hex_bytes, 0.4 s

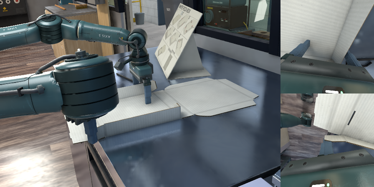R -162 416 688, 1 100 0, 64 0 77, 0. L -24 422 990, 0 100 4, -35 -4 94, 109. Camera 1339, -3 39 92, 100 7 0

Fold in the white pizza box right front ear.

9C0A1380380B7D4A9CFCB80180A8018008007FF000
